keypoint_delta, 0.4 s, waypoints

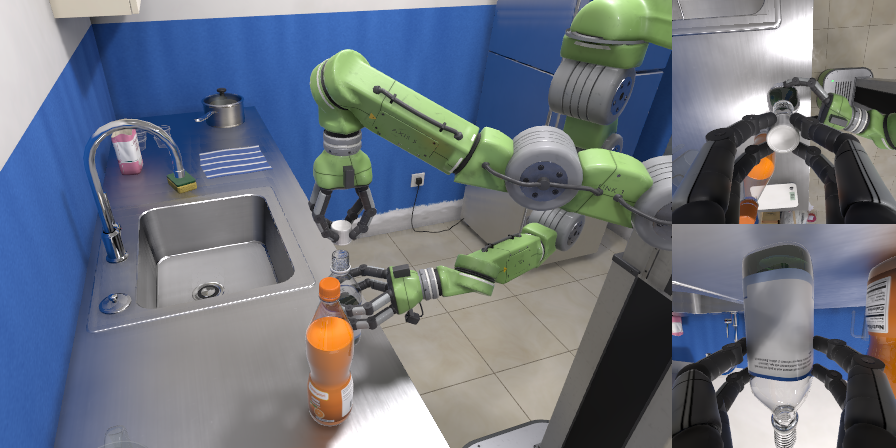R 18 611 688, -97 23 -3, 3 0 -100, 63, tips 19 -42 146, 18 37 146, -18 39 146, -18 -40 146. L 11 444 686, 0 100 0, 97 0 23, 13, tips 18 13 146, 18 -16 146, -18 -17 146, -18 16 146. Camera 1634, 0 54 84, 100 0 0

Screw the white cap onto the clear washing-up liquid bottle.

R503509500500499485500499514t500518497i500472492m500471493r500528494 L501530500486500497512500503t499492497i501509497m501509497r501491497
